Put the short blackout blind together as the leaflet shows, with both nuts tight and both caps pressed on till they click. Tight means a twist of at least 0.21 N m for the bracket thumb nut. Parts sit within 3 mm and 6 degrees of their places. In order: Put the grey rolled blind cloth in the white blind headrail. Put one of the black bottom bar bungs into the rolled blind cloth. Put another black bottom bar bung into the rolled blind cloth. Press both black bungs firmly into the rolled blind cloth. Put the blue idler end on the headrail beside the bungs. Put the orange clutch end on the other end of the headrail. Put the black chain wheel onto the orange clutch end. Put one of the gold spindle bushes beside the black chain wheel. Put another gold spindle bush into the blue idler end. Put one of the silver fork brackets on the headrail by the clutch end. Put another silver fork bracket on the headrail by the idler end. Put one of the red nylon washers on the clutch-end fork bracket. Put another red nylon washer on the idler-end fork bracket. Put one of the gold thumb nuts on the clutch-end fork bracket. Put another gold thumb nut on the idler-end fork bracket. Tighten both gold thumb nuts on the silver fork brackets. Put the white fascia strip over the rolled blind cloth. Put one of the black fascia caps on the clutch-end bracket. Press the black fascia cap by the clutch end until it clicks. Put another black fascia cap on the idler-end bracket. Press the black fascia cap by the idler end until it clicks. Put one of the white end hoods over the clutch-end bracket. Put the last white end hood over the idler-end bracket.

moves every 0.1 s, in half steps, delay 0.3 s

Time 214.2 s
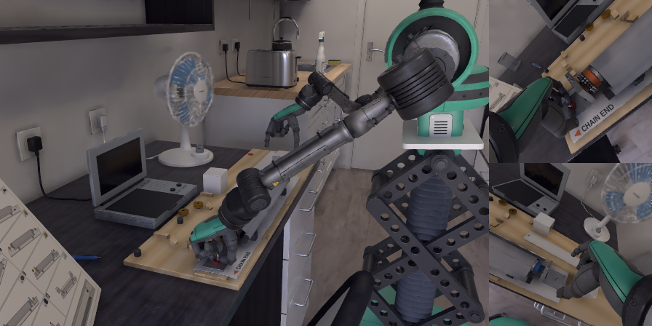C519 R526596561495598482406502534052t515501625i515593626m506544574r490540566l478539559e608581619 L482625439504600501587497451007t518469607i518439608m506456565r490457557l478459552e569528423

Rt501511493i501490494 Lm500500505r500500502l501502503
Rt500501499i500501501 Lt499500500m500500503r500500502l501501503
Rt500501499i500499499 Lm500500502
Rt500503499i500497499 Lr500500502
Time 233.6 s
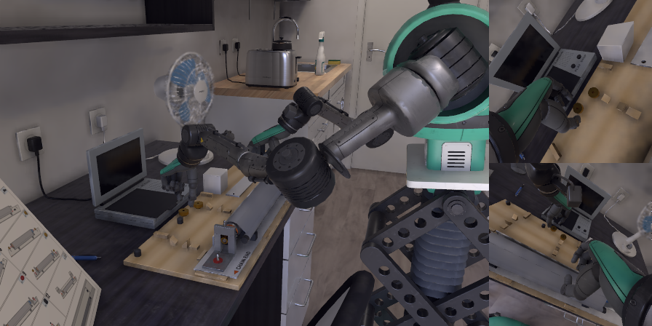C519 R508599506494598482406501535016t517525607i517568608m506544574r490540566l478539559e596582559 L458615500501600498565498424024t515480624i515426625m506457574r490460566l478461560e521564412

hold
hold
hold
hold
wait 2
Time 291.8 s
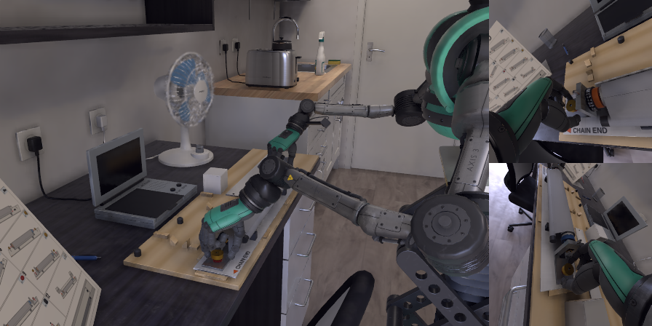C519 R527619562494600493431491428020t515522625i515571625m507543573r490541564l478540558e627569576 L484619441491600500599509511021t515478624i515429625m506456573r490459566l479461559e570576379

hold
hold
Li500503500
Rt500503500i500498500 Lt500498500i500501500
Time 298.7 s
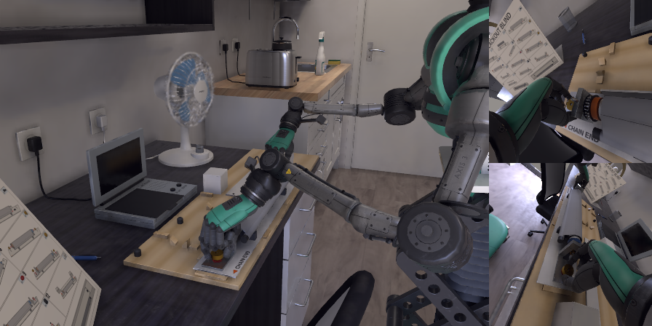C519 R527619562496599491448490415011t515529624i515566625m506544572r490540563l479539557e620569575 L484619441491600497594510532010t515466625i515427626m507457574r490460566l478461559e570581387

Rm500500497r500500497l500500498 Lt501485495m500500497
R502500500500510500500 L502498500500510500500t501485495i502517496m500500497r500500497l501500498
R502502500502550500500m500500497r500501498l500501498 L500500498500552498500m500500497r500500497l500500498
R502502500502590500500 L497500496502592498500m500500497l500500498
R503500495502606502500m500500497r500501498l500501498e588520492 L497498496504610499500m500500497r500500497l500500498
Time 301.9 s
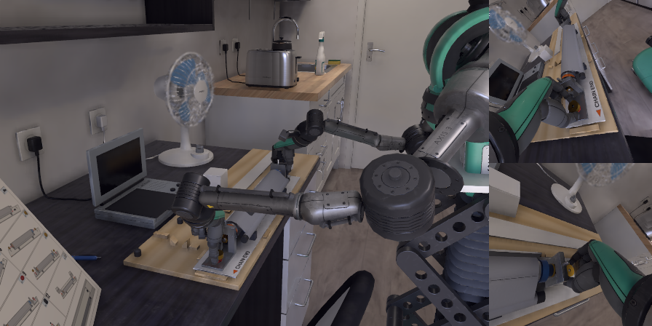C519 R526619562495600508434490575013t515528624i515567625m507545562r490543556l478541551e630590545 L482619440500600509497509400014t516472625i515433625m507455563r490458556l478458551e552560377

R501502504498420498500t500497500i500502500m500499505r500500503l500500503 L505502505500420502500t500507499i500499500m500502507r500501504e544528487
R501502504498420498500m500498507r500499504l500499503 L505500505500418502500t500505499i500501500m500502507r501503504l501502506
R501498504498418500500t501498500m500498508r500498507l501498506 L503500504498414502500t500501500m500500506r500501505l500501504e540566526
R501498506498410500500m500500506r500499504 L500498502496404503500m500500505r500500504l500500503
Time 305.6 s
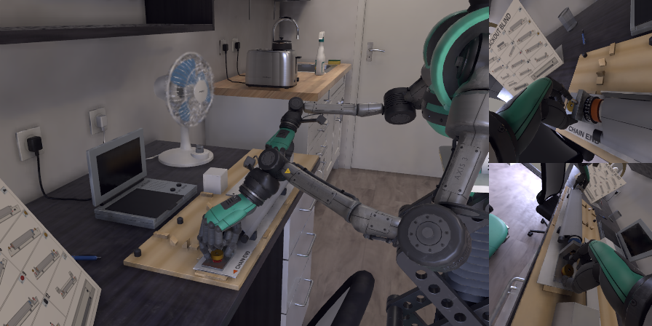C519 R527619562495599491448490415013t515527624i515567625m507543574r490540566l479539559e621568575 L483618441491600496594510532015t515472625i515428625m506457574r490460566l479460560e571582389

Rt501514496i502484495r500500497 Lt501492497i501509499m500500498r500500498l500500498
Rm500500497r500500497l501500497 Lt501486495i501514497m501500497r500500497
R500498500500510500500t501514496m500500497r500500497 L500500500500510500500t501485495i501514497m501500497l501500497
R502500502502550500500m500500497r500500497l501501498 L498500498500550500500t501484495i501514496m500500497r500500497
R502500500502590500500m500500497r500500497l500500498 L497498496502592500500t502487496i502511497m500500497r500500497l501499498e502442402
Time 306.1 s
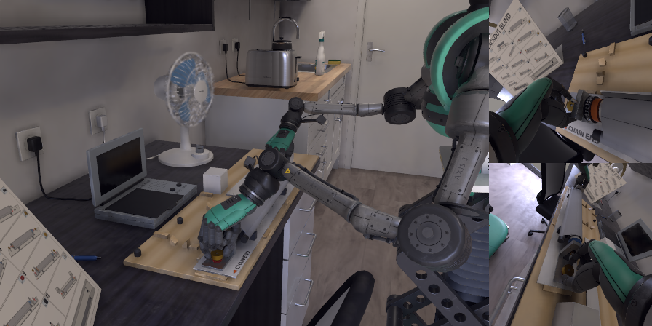C519 R527619562495599491448490415010t515529624i515565625m507543572r490540564l479539558e621568575 L483618441491600496594510532010t515468624i516429625m506457573r490460565l478460559e571582389

R502498498502606502500m500500497r500500497l500500498e588524490 L497498495504610499500i502511498m500500497l501500498
R501498496500604502500e569536469 L495498497504610499500t501484495i502512497m500500497r500500497l500500498
R499498496500596502500i503484496m500500497r500501497l500501498 L494496499504600499500m500500497l500500498
R498498498501586504500 L494496499504588499500t500485495m500500497r500499497l500500498
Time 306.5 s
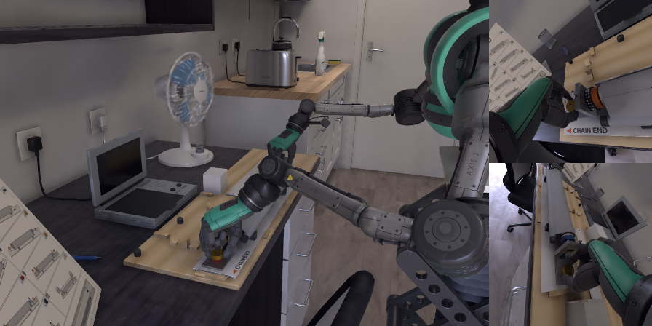C519 R527619562493600495418491443010t515530624i515566625m507544568r490540560l479540555e630569576 L484619441491600500599509490009t516468624i515431625m506457569r490460561l479460556e571577379

R498498498502580502500t503513497m500500497l500501498 L492496500506580499500m500500497l500499498
R498496498502578502500 L492496500506578499500
R498496498502578502500m500501498r500501499l500501499 L492494502504580501500i502510498m500499498r500499498l500499498
R498498498502580502500 L494494501504582501500
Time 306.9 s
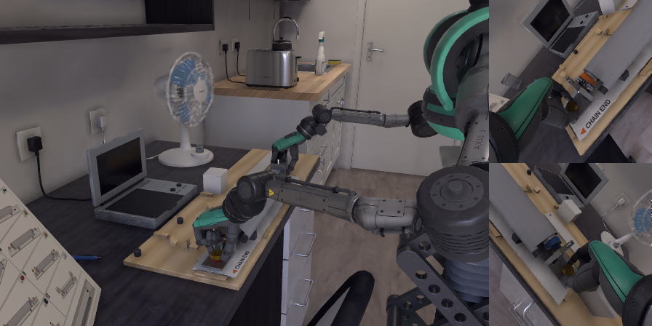C519 R527619562491600500401491505010t514529624i516565626m507544565r490541558l479541553e640577569 L483619441494600505571508430009t516468624i515432624m507457565r490459558l479460553e565560366

R498498498502592500500 L495494503506594499500
R498498498502600500500t503514496i501485495r499501499 L495494505506604499500t499483494m500499500r499498499l500499500
R498496498502574500500 L495494507506576499500
R500496498502534500500 L498492509504536499500t498485495
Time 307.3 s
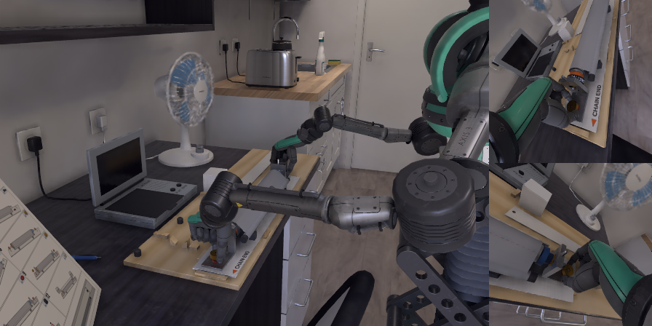C519 R527619562492600505418490556011t515529624i516565626m507545563r490542557l478542551e637587554 L483619440499600508523508403010t517468624i516432625m507456563r490458556l478459551e559559370

hold
hold
R500496498500494500500t502511497i502488497r500501500 L499494506502494500500t497487497i500508498
R500496500500482500500t501504499i501495499 L499494506500482500500t499495499i500503499
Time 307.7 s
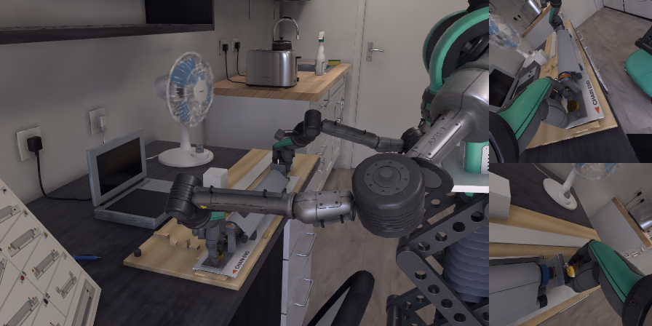C519 R527619562495600508448490585011t515529624i515565625m507545563r490542556l478542551e626591540 L482619440503600509480510402010t518468624i516432625m506455563r490457556l478458551e548561383

R502498500500446500500t500499500i500501500r500499500 L501496506498446502500t501500500i500499500e539494445
R504498501500414498500i500501500r500499500 L503498504498410502500t500500499i500498500
R504498501500406498500t499498500i500502500 L505498503498402500500t500500499i500497500
R505500503498412500500t499497500i500502500 L507498503500410500500t501500499i500497500
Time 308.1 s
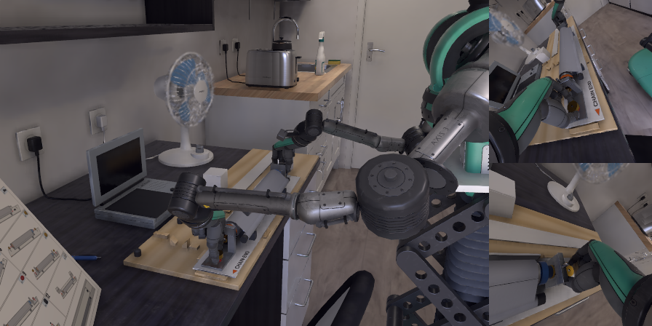C519 R526619562495600508440490580012t516528624i515565626m507545563r490543556l478542551e627591541 L482619440502600509489509401012t517471625i516433625m506455563r490457556l478458551e549561381

R502502502496416501500t499495500i500504500m500500501r500500501l500500501 L505500505498416502500t501501500e542498467
R503502504498418498500m500499506r500500503l501498503 L505502505498416502500i501500500e547534490
R501500504498418498500i500502500m499499508r500499503l500499502 L503502504500414502500i500502500
R503502505498412498500m499499507r500499507l501498505 L500502500498408500500t500501500m500500501e542572534
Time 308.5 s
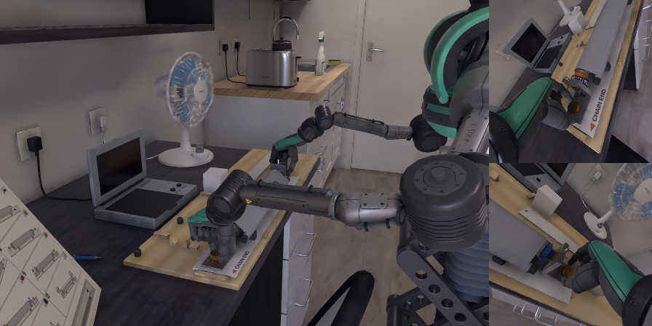C519 R527619562491600504405491528016t516526624i515569626m507545563r490542556l478542551e638585557 L483618440496600508552509415016t517472624i516429625m506455563r490457556l478458551e560557367

R502500508496404499500m500500506l500499503 L500500500496398501500t499504500i499500500m500501505r500501502l500500503
R500500508496398499500m500500502l500500503 L502500500496388501500t498504500m500501506r500502506l501502505
R497498507496392499500m500500502r500500502l500500502 L502500502496384503500m500500506r500501504l500502503
R498496502496408501500m500500502r500500502 L503500504496404501500m500501504l500501502
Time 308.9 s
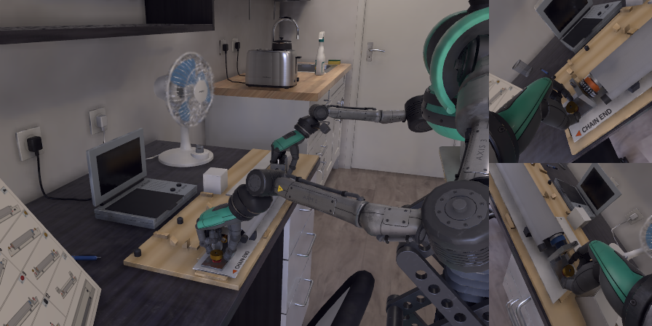C519 R527619562492600498405492469020t515522624i515572626m506543570r490540562l478540556e638574573 L483618441492600504591509460016t518474624i516431625m506455563r490457556l478458551e569566368

R500496500496448501500 L503500504496446501500r500500502l500500502
R502498500498482500500m500501501l501500501
Rl501500501
Lr500501501l501501501
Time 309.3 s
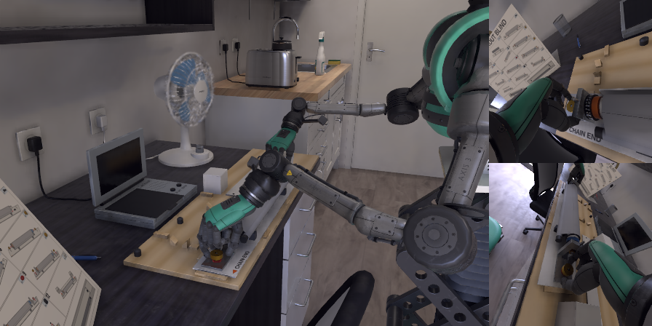C519 R527619562495600492445490417020t515522624i515572626m506543574r490541565l478539558e623568576 L483618442490600498595510529020t516477624i516429625m506456570r490458560l478460555e572582388

Lr500501501
Rt500502500i500496499 Lt499498500i499499500m500500503r500501504l501501502
Rt500505500i500493499 Lt499495500
Ri500494500
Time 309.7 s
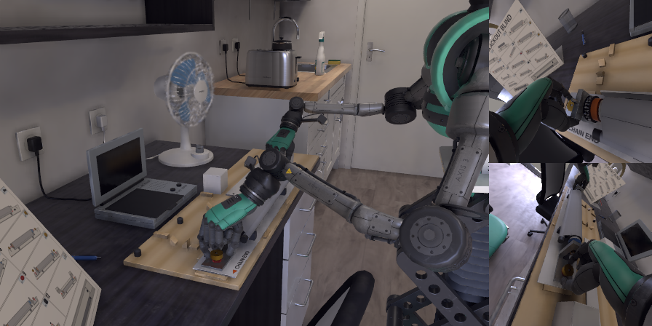C519 R527618562495599491448490415020t515522624i515571626m506544574r490541566l479539559e621568575 L483618442490599496594510531020t516477624i516428625m507457571r490459563l478460557e572583390

Rt500504500i500501500 Lt500496500l500500501
Rt500504500 Lt500496500
Rt500504500 Lt500496500
R500500500t500504500
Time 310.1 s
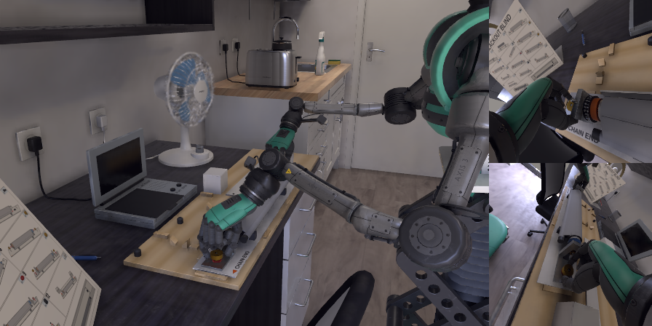C519 R527618562495599491448490415014t515527624i515568626m506544574r490541566l479539559e621568575 L483618442491599496594510531016t515473624i515427625m507457574r490460566l479461559e572583390

Rt500503499i501494499 Lt500497500
Rt500507498i501490498m500500497r500500497l500500498 Lt500496500
Rt500505498i501492498
Rt500506498i501493499m500500497r500500497l501500497 Lt500501500
Rt500507498m500500497r500500497 Lt500496498i501505499r500500499l501500499
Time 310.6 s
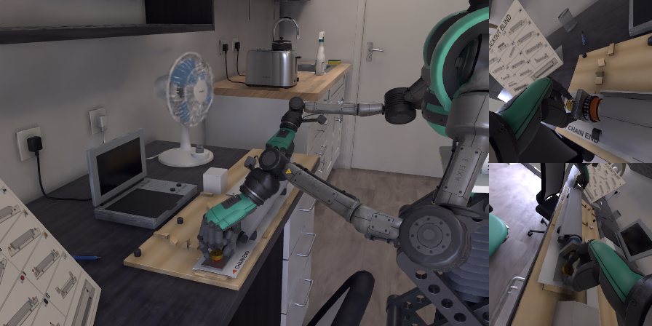C519 R527618562495599491448490415012t516529624i515569625m506544574r490541566l479539559e621568575 L483618442491599496594510531011t515468624i515427625m507457574r490460566l478461560e572583390

Rm500500497l501501498 L500500498t500492497i501509499m500500497r500500497l501500497
Rm500500497r500500497l500500498
R500500500500506500500t500508498i500493498m500500497r500500497l500500498 L500500498500504500500m500500497r500500497l501500497
R502500500502542500500i500492498m500500497l500500498 L499500496502540498500t500492498m500500497r500500497l501500497
R502502498502584500500i501492498m500500497r500501497l500501498 L497500495502586498500i501508499m500500497
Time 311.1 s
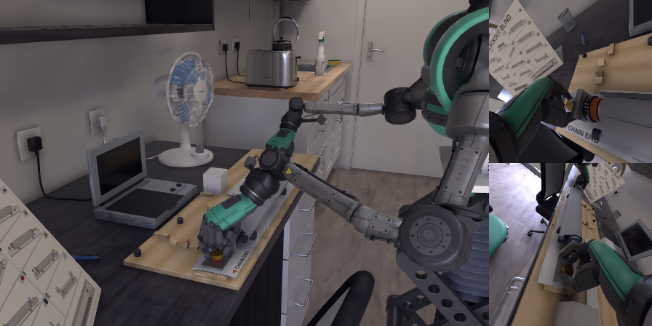C519 R527618562495599491448490415011t516529624i516568625m507544569r490540562l479540556e621568575 L483618442491599496594510531009t515466624i515428625m507457573r490460565l479461559e572583390

R503500495502604500500t501509498i501491498m500500497l500501498e588522492 L497500495502610500500t501489497i501509498m500500497r500500497l500500498e493422387
R501498494500604502500t502510497i501489497m500501498e571540467 L497500496504612499500t501486496i501510498m500500497r500499497l500500498
R497500495500596502500t503511497i502487497m500501498r500501499l500501499 L496500499504602499500t502484495i502511497m500500497l500500498
R497498496500588502500t503513496i502486496 L496498499504590499500i502512497m500500497r500499497l500499498
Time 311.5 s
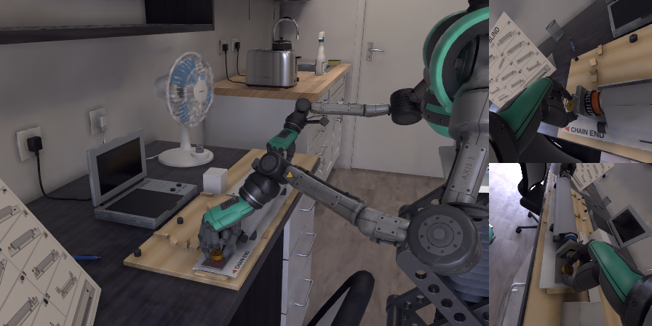C519 R527619562494600493426491434010t514530624i515567625m507544565r490541559l479540553e629569576 L483618441491600499600509504009t515467624i515430625m507457569r490460561l479461555e573579382

R497498496502582502500t504514496i502486496r500501499e508552433 L496498499506584499500
R498498498502582502500r499501499 L496498499506582499500i502511498m500499498r500499498
R498498498502582502500 L494496501506582499500l500499499
R498498498502582502500 L495498503504586499500
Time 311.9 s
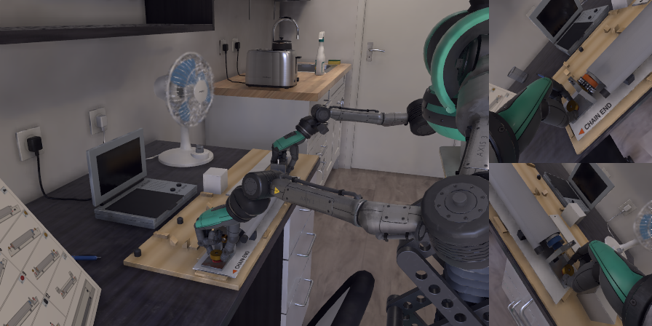C519 R527619562491600499400491495010t514530624i515566625m507545563r490542557l478541551e640577569 L483619441493600504577508437009t515467624i515431625m507457565r490459558l479460553e567562366

R496498499502594500500 L497498505504598499500m500499499r499499499l500499499
R496498499502602500500e425526418 L497496507506606499500
R498496498504574499500 L500494508506576499500
R498496498504532499500 L502494508504534499500
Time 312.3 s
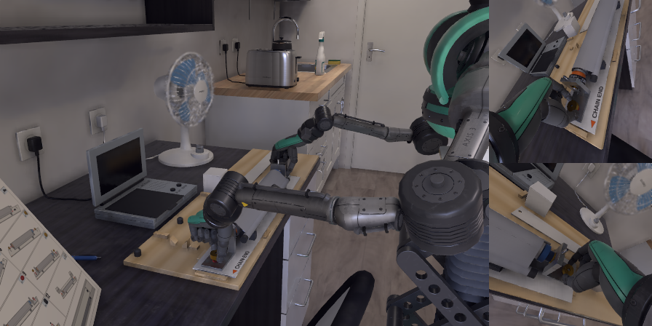C519 R527619562492600504414491550010t515531624i515566625m507545563r490543556l478542551e637587552 L482619440498600508531508405009t516468624i516431625m507456563r490458556l478459551e559560370

R500496500
hold
Rt504512497i502489497
Rt503507499i501494499r500501499
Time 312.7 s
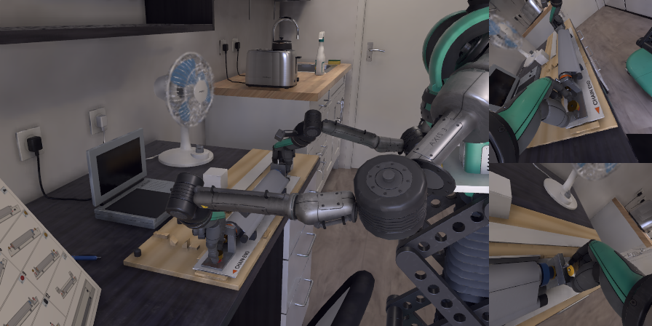C519 R527619561496600509448490585010t514530624i515566625m507545563r490543556l478542551e626591541 L482619440503599510481510402010t517468625i516432625m507455562r490457556l478459551e549561382

Ri501495499r500501500
R500496502t503509498i501493498
Rt503511497i501491498
Rt503512496i501490497
Rt503514496i501489497
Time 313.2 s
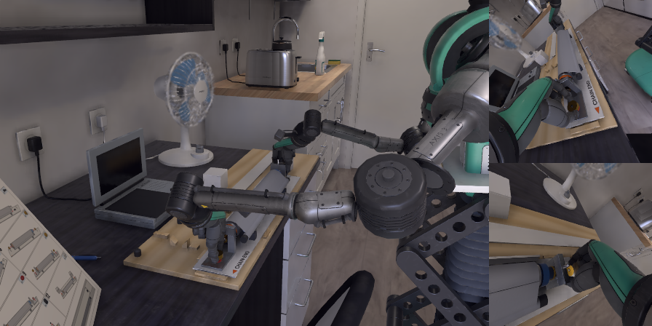C519 R527619562496600509448490585011t515530624i515567625m507545563r490543556l478542551e626591541 L482619440502600510481510402010t516468625i516432625m507455562r490457556l478459551e549561382

Rt503515495i502487496
R500496502500498500500t502509498i501493498 L504496507500498500500t500491498i501505499
R500496500500492500500t500501500i500499500 L504496507500494500500t500499500i500501500
R500496502500470500500t500499500i500501500 L503498505500470500500t500501500i500499500
R502498502498432500500t500499500i500502500e554484564 L503500504498430500500t500500499i500498500
R504500501498408500500t500499500i500503500 L504500501498404500500t500500499i500497500
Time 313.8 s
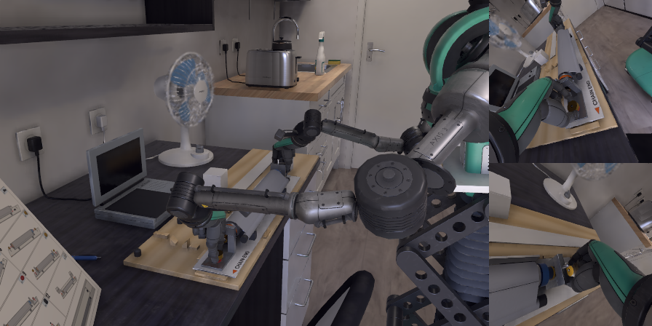C519 R527619562496600509447491584011t515529624i515566625m507545563r490543556l478542551e626591541 L482619440502600509482509402011t516469625i516432625m507455562r490457556l478459551e549561382

R507500503498406500500t499499500i500503500 L507500503498402500500t501501499i500496500e552470426
R505500503498412500500t499497499 L505500505500410500500t501503500e545480450
R502502502498414498500m500500501 L506502507500414502500i500499500e549518479
R500502502498416498500t500497500m500499505r500499502l500499504 L503500505498414502500t500505500i500502500m500501503r500501502l500501502e552548503
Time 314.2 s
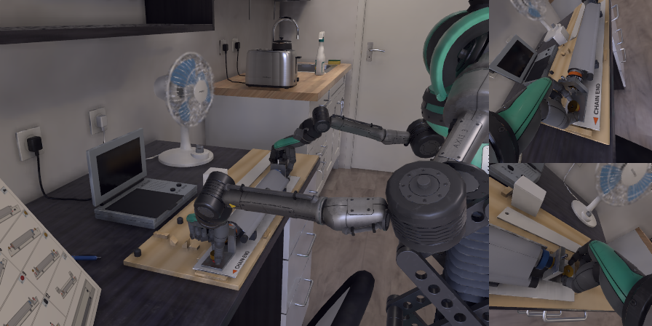C519 R527618562492600506414491550015t516526625i515569625m507545563r490543556l478542551e634588552 L482619440498600508530508405015t515472625i516429625m507455562r490457556l478459551e557560372

R503504504498416498500i500501500m500498507r500497504l500499503 L502500502498412502500t499504500m500502507r500501504l500501503
R504502507498408498500m500498508r500498507l501498506e474452552 L502500502498404502500i499501500m500501508r501503505l501502506
R502500508498400498500m500500506r500500504l501499504e449468531 L502500502496394503500m500501507r500501506l501500504
R499500506496392499500m500500502r500500504l500500503 L503500504496386501500m500500505l501500502
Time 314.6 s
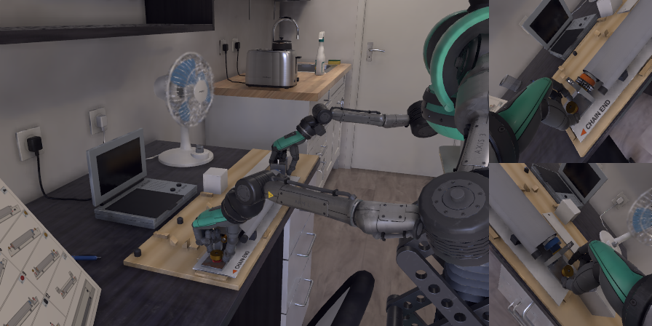C519 R527618562491600500401491493019t515523624i515570625m507544566r490543558l478541553e640577569 L483619441493600506579509439019t516476624i516429625m507456564r490458557l478459552e567562367

R498498502494394499500m500500502l500500502 L501498504496390501500m500500502r500499503l500500502
R498496500494426501500m499500502r500500502 L503500505496424501500m500499502r500500502
Rr500500502 Lr500500502
R504500497500492498500 Ll500500501
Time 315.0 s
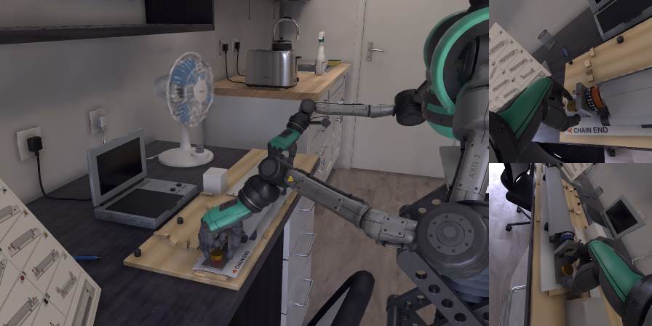C519 R527619563494600494430491430019t515523624i515571625m507543572r490541564l478540558e630570576 L483618441491600500599509509020t516477624i515429625m507457573r490460563l478460556e573578380

Rm500501501r500499501 Ll501500501
R502498500500500500500
R500500500 Li500502500
hold
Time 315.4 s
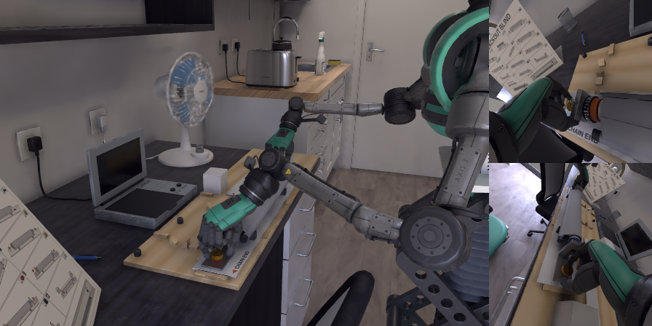C519 R527618562496599491448490415019t515523624i515571625m506543574r490541566l478539559e621568575 L483618442491600497594510531021t516477624i515428625m507456574r490460565l478460558e572584391

Rt500502500i500499500 Lt499498500i500501500l500501501
Rt500505500i500496500 Lt499495500i500501500
Rt500505500 Li500500499
Rt500505500i500496500 Lt500495500i500501500
